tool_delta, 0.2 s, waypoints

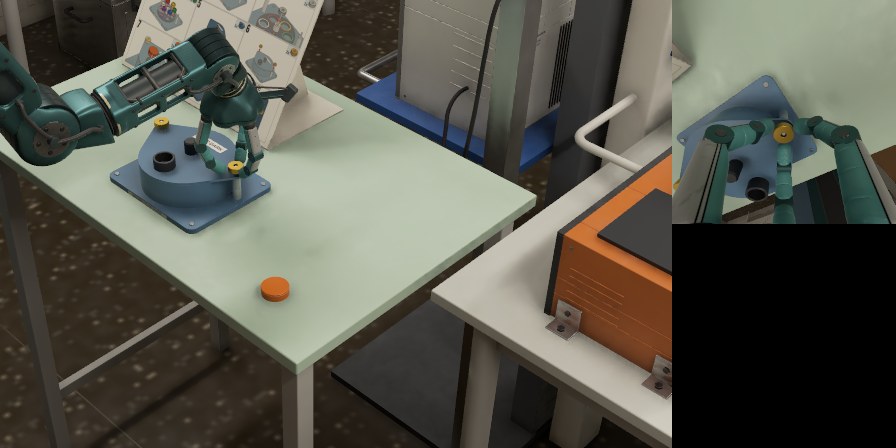R -149 1022 1475, 0 100 -1, -28 -1 -96, 28, tips 0 -22 152, 19 11 152, -20 11 152. Base. Camera 1979, 1 61 79, 100 -1 0

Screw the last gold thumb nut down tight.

R501499500500500442505t500498500i502501500m498501500 B500500500
